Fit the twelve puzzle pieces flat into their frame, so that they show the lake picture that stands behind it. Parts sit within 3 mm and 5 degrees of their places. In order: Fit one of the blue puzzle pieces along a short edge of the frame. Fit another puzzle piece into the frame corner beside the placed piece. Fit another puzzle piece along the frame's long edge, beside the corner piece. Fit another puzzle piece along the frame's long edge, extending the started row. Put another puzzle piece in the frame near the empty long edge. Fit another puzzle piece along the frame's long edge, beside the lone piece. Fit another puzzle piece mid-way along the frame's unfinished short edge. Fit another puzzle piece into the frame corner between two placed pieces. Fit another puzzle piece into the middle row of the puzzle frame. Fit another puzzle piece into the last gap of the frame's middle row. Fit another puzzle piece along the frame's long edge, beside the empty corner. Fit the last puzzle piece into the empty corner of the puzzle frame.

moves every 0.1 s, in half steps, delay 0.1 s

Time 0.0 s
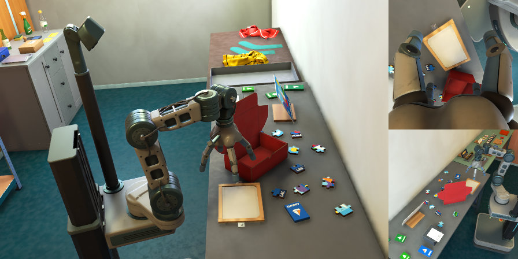C532 R508708526500600500477500597160t500407658i593500658m500593658r407500658e443652502

hold
R500494500
R500480500e501482498
R500464500e499464502
R500452500e501454498
R500448500e501454494
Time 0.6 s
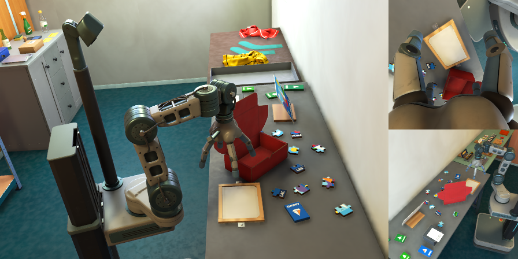C532 R508703526500600500477500597160t500407658i593500658m500593658r407500658e444648501

R498448499e500454496
R499458502e497456505
R500476500e497470510
R502492501
hold
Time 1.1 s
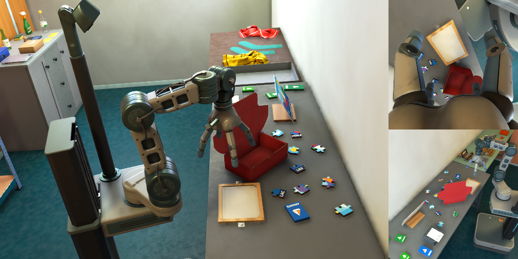C532 R508692526500600500477500597160t500407658i593500658m500593658r407500658e443636502

hold
hold
R501494489500502500500t500504500i496500500m500496500r504500500e496496478
R498490486500504500500t500512500i488500500m500488500r512500500e487496464
R491490486500506500500e482498475
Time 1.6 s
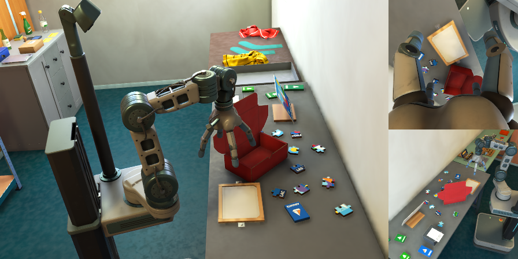C532 R508692525500600500478500598160t500409658i591500658m500591658r409500658e443636500

R488488492501506498500t500511500i489500500m500489500r511500500
R493488492501506498500t500511499i490500499m500490499r510500499
R494488486500506500500t500511500i489500500m500489500r511500500
R490480472500510500500t500511500i489500500m500489500r511500500
R478456443500524500500t500512500i489500500m500489500r511500500
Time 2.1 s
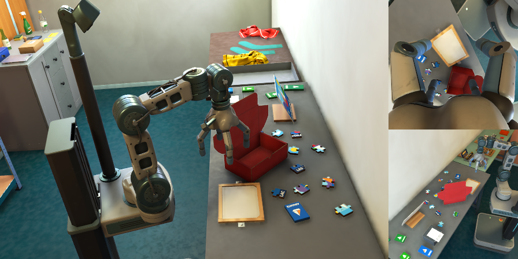C532 R506689522500600500484500599126t500428657i573500658m500573658r427500658e440636496

R465438419500534500500t500512500i489500500m500489500r511500500
R464436414500534500500t500511500i489500500m500489500r511500500
R471446426499530502500t500512500i489500500m500489500r511500500
R476458442499524502500t500512500i489500500m500489500r511500500
R485472460499516502500t500512500i488500500m500488500r512500500
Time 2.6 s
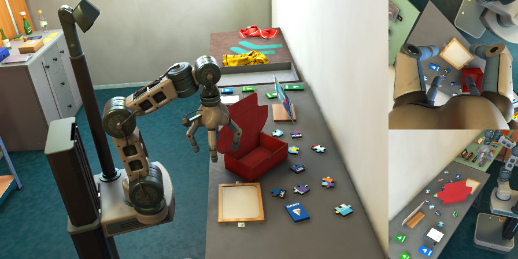C532 R498674502500600501511499599093t500446658i558500658m500558658r442500658e431636495

R492486480497508501500t500512500i488500500m500488500r512500500
Rt500512500i488500500m500488500r512500500
Rt500513500i487500500m500487500r513500500
R500500500500500500500t500506500i487500500m500487500r513500500
Ri496500500m500496500r504500500
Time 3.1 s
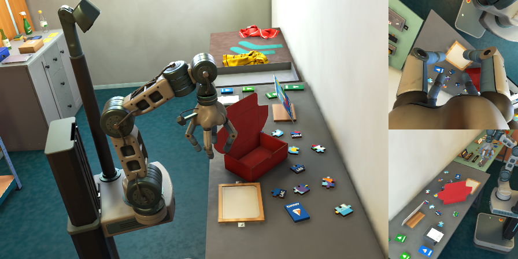C532 R496672499500600500517500599057t500465658i540500658m500540658r460500658e430636495

Rt500506498i492500497m500492497r508500497
Rt500503499i496500499m500496499r504500499 B499500502
Rt500508497i487500496m500487496r513500496 B495500512
Rt500510496i481500493m500482493r518500493 B490500527
R499498502t500498501i501500501m500501501r499500501 B484499543
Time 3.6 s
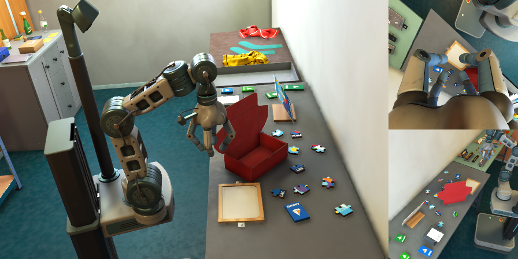C532 R496672500500600500514500599038t500472656i529500655m500529655r471500655e430636495

B479499554
R499500502 B476499562
B474498567
B473498570
B474498566
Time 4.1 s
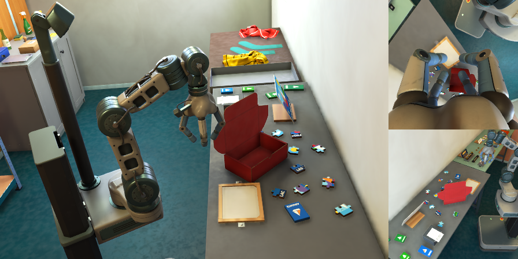C532 R487672519500600500488500599044t500468657i532500657m500532657r468500657e425636497

B476499559
B479499550
B484499540
B490500527
B496500511
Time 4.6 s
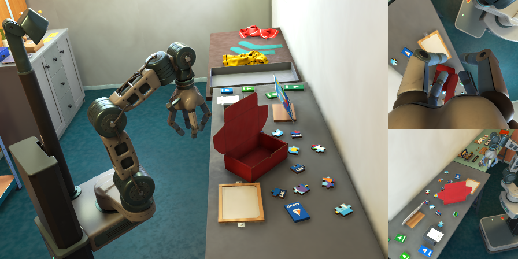C532 R479672529500600500471500596045t500468657i532500657m500532657r468500657e422636497

R503500499 B502500506
R501500498 B508500513
B513500527
B518500539
R501500503 B523501548
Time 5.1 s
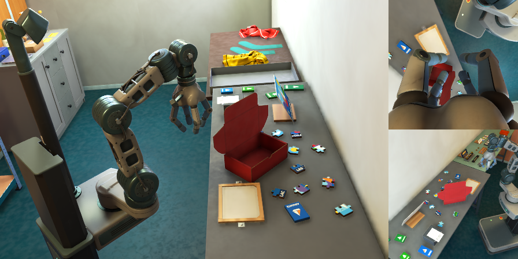C532 R481672537500600500465500594045t500468657i532500657m500532657r468500657e424636500

B527501556
R500500504 B531502563
B534502569
B536502573
B537503575
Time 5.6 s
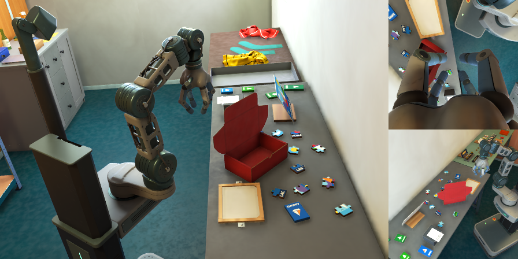C532 R486672575500600500442500581045t500468657i532500657m500532657r468500657e442636526

B538503578
B538503576
B536503572
B534502568
B532502562
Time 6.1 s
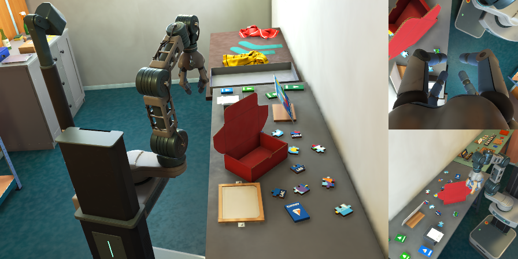C532 R480672616500600500421500561045t500468657i532500657m500532657r468500657e452636557

B528502556
R500500500 B524502548
B519501537
R501500498 B514501526
B509501517
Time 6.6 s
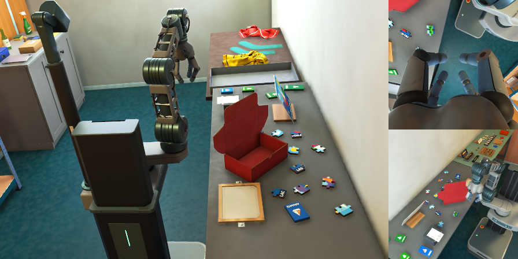C532 R471672639500600500412500548045t500468657i532500657m500532657r468500657e453636574

R502500496
B505501493
B512500479
B520500463
B527499449
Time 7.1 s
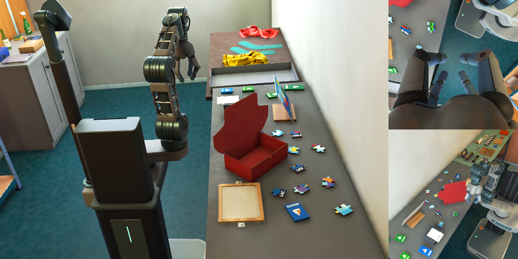C532 R473672642500600500413500549045t500468657i532500657m500532657r468500657e454636579

B533499438
R503500499 B537498430
R502500501 B540497426
B541497425
B539497430
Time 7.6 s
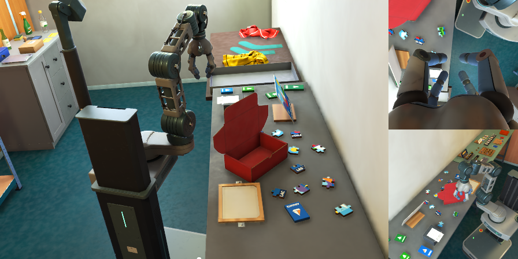C532 R495672645500600500429500571045t500468657i532500657m500532657r468500657e460636589

B535498437
B530498446
B524499457
B516499471
B508499487
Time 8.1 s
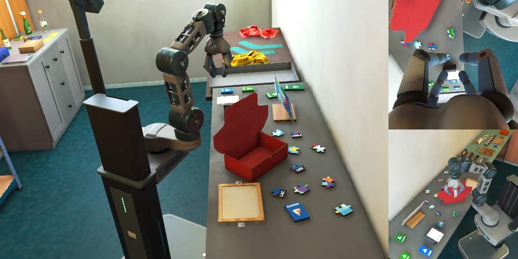C532 R511672643500600500444500583045t500468657i532500657m500532657r468500657e465636595

R497498501
hold
hold
hold
hold
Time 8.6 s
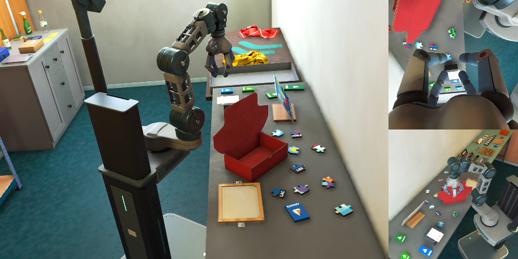C532 R511672643500600500444500583045t500468657i532500657m500532657r468500657e465636596

R499522497500504500500 B500500500
R498550495500508500500
R498580490500512500500
R499604488500516500500
R499620484500520500500
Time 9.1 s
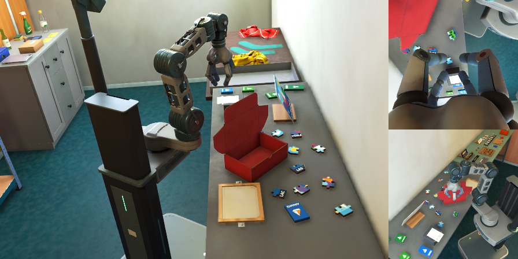C532 R511688642500600500452500588045t500468657i532500657m500532657r468500657e462637591

R498628483500522500500
R498630483501522498500
R499630484501522498500
R499630484501522498500
R498626486500520500500
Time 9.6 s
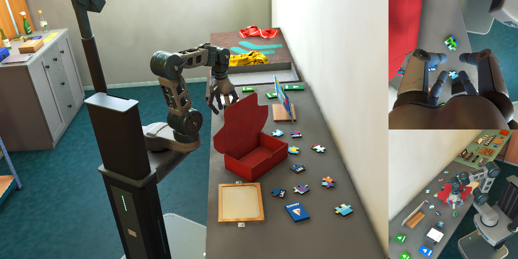C532 R510723637500600500470500596045t500468657i532500657m500532657r468500657e461637590

R498612487500516500500e533492524
R499596488501514498500e535496523
R498572490501510498500
R499550497503506499500
R502528501
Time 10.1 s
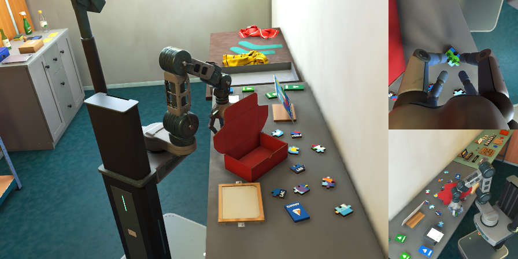C532 R510745635500600499481500598045t500468657i532500657m500532657r468500657e468636596

R501512498
hold
hold
hold
hold
R500512500
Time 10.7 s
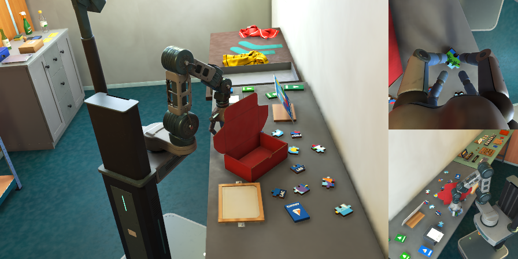C532 R510748635500600500482500598045t500468657i532500657m500532657r468500657e469636597

R500524500
R500526500
R500520500
hold
hold
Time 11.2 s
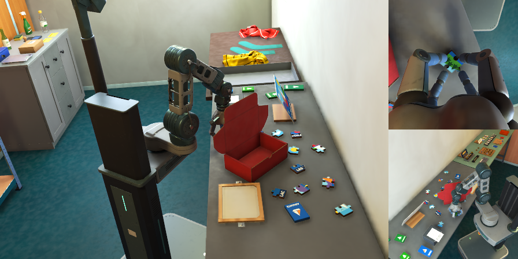C532 R510753635500600500482500598045t500468657i532500657m500532657r468500657e472636600

hold
Rt500504500i496500500m500496500r504500500
hold
R500502500i496500500m500501500r504500500
Rt500505500i496500500m500501500r504500500
Ri496500500r504500500
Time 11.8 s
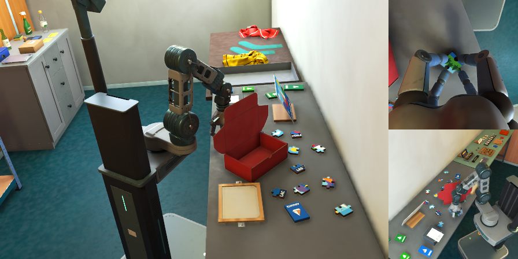C532 R510753635500600500482500598042t500471657i528500657m500533658r472500657e472636600

Rt500505500i496500500r504500500
Rt500506500i501500500r504500500
Rr504500500
Rt500507499r504500500
Rt500506499r504500500
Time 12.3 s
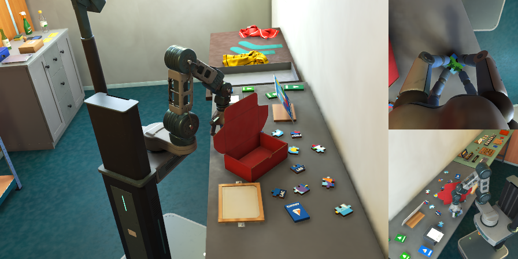C532 R510753635500600500482500598038t500477658i527500657m500533658r478500657e472636600

Rt500506499r504500500
Rt500507499m500499500r504500500
Rt500501500i499500500r501500500
Rt500503498i495500498m500493498r505500497
Rt500504497i493500497m500491497r507500496
hold
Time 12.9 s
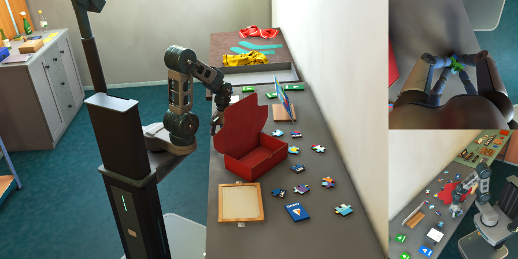C532 R510753635500600500482500598035t500480657i524500656m500534658r480500657e472636600

Rt500505498
Ri497500499
hold
R498502499
R500496500
R500486500e490504488
R501462498498502499500e476500476
R499438493e464496465
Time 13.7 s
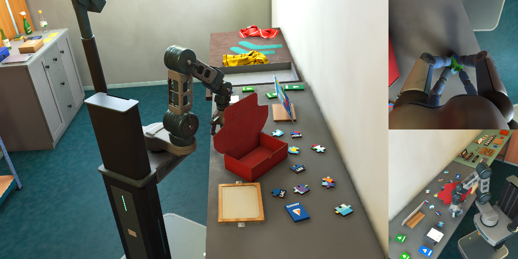C532 R510752635500600500482500598035t500480657i524500656m500534658r480500657e471637599

R506410485500502500500
R509388473500504500500
R506376463500506500500
R504374457499506502500
R502374454499504502500
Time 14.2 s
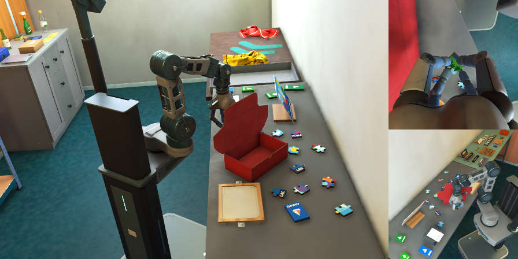C532 R511726629501600500485500599035t500480657i524500656m500534658r480500657e458636586

R499374450499504502500e463498476
R497376444499504502500
R496380439499504502500
R496384435499504502500
R494392425499504502500
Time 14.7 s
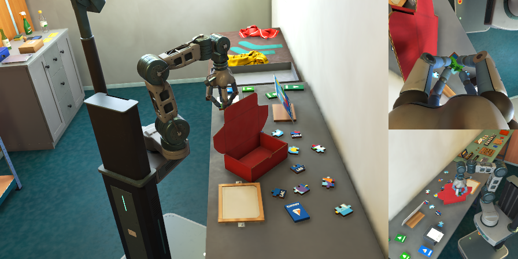C532 R511693615501600500489500599035t500480657i524500656m500534658r480500657e447637581

R494408407500504500500
R499432394497504501500
R503468382497504501500
R506502372497504501500
R500500500500500500500
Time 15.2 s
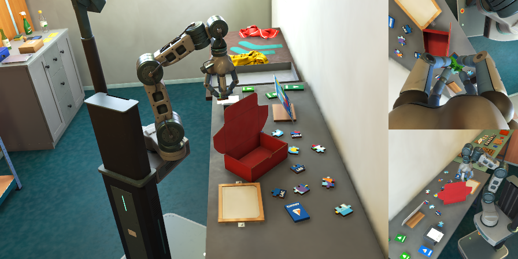C532 R510672590500600501492499600035t500480657i524500656m500534658r480500657e444636582

hold
hold
hold
R499500493
hold
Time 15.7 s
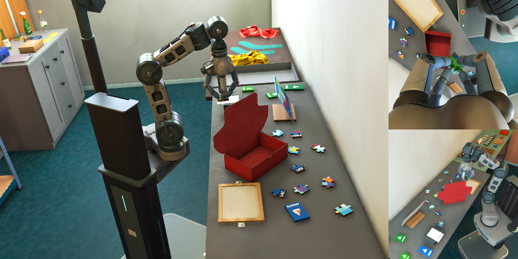C532 R509672590500600501492499600035t500480657i524500656m500534658r480500657e444636583

B500500497
B500500489
B500500478
B500500466
B500500457
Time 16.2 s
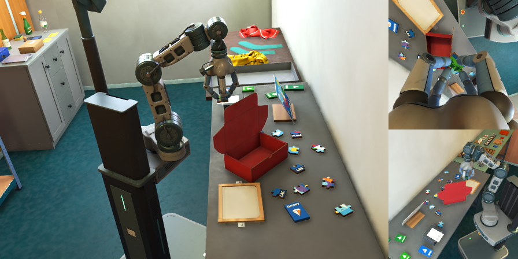C532 R509672586500600501497499600035t500480657i524500656m500534658r480500657e442636582

B500500448
B500500441
R498500499 B500500435
R499500497 B500500430
B500500426
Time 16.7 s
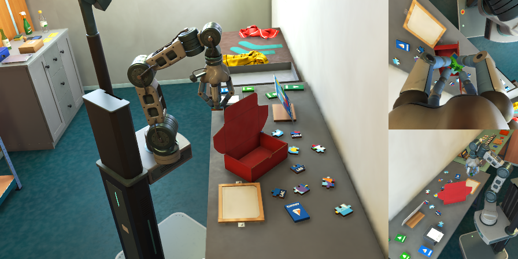C532 R503672570500600501516499599035t500480657i524500656m500534658r480500657e437636579

B500500423
B500500423
B500500424
B500500426
B500500430
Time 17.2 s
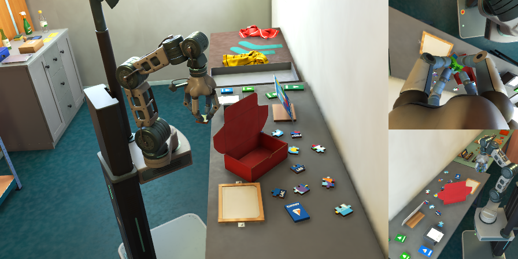C532 R488672549501600501544499590035t500480657i524500656m500534658r480500657e428636577

B500500436
B500500443
B500500451
B500500460
R502500501 B500500469
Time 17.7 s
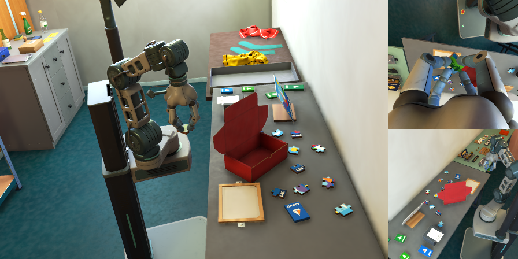C532 R473672536501600501564499577035t500480657i524500656m500534658r480500657e421636577

B500500480
B500500491
R502500501
hold
hold
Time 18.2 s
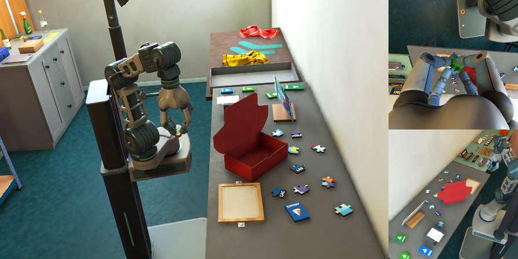C532 R468672533501600501569499572035t500480657i524500656m500534658r480500657e419636578

hold
R504506497500498500500
R509514496500496500500
R521530490500492500500
R532546485500486500500
